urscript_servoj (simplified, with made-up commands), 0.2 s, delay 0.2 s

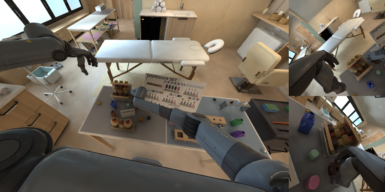R joints 51 2 -74 57 22 -43 33, 588 165 910, 13 -12 -99, 69 72 0, 46, tips 16 17 123, 26 78 125, 6 80 125, -15 73 121. L joints 67 116 -71 128 87 -44 32, 519 392 1242, -1 -1 -100, -100 8 1, 63, tips 17 -7 124, 27 -86 125, 6 -87 125, -16 -86 121. Torso joints 832. Base. Camera 124 13 1579, 60 10 -79, 17 -99 0
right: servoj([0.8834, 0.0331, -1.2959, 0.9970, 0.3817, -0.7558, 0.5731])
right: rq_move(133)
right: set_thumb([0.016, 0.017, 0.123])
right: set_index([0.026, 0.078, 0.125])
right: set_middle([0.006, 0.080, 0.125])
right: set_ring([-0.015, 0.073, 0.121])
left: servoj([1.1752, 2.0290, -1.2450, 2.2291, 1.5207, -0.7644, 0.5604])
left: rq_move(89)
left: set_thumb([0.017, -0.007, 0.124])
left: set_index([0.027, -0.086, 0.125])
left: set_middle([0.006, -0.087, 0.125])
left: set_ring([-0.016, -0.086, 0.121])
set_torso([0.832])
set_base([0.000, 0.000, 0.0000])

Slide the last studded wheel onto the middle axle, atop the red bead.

right: servoj([0.9492, 0.1440, -1.2325, 1.2603, 0.4539, -0.9539, 0.5630])
right: rq_move(172)
right: set_thumb([0.018, 0.029, 0.122])
right: set_index([0.025, 0.070, 0.124])
right: set_middle([0.006, 0.075, 0.124])
left: servoj([1.1738, 2.0292, -1.2462, 2.2294, 1.5186, -0.7621, 0.5611])
left: rq_move(88)
set_base([0.000, 0.000, -0.0002])
